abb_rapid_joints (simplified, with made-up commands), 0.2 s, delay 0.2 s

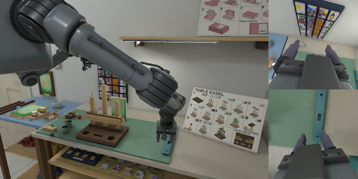R joints 44 44 -70 71 -44 -13 60, 549 -281 81, 28 25 -93, 63 -77 -2, 56. L joints 14 31 -6 123 -53 -87 91, 549 331 395, 73 33 -60, 42 -91 1, 94. Torso joints 605. Base. Camera -152 -757 605, 68 68 -29, 71 -71 0
T_ROB_R: MoveAbsJ [44.1,43.8,-70.3,70.6,-44.2,-13.1,59.9], v10, fine, tool0;
T_ROB_R: g_MoveTo 56.4;
T_ROB_L: MoveAbsJ [13.6,31.0,-5.7,122.9,-52.7,-86.7,91.2], v10, fine, tool0;
T_ROB_L: g_MoveTo 93.7;
Set_torso [605.1];
Set_base [0.0,0.0,0.0];

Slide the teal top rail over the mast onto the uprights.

T_ROB_R: MoveAbsJ [42.8,42.5,-68.0,70.2,-44.1,-20.2,69.3], v50, fine, tool0;
T_ROB_L: MoveAbsJ [13.7,31.0,-5.9,122.9,-52.6,-86.9,91.3], v10, fine, tool0;
Set_base [-0.1,-0.1,0.0];
